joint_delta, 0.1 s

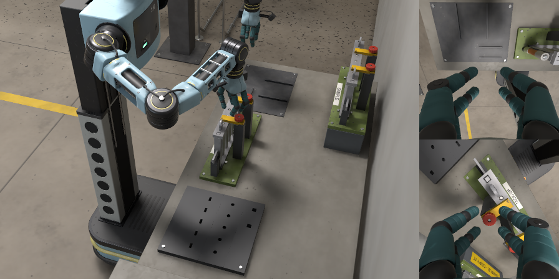R joints 73 31 -72 104 -103 102 106, 448 -84 251, 1 0 -100, -80 60 -1, 29, tips 19 -22 131, 19 22 131, -19 22 131, -19 -22 131. L joints 77 79 -75 120 -91 93 -48, 400 322 264, 0 0 -100, 0 -100 0, 33, tips 19 24 131, 19 -25 131, -19 -24 131, -19 24 131. Torso joints 809. Base. Camera 779 -1359 1319, -23 70 -68, 95 31 0

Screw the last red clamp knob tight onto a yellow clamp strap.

R539578501585568512520501t500500500i500500500m500501500r500500500 L501500501500500501500499t500500500i500500500m500500499r500499499 B500500500
